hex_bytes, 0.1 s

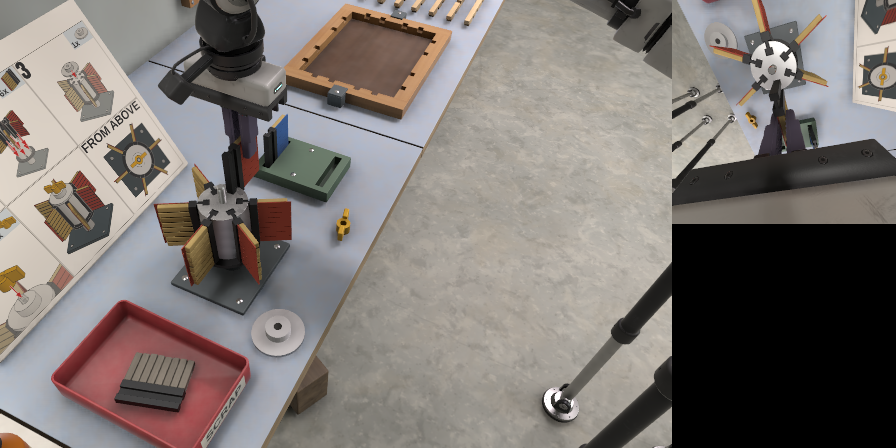R -101 468 553, 0 100 1, -91 0 42, 8. Camera 654, 3 74 67, 100 -4 0

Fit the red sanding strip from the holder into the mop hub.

8057FF8CE800800800FFA
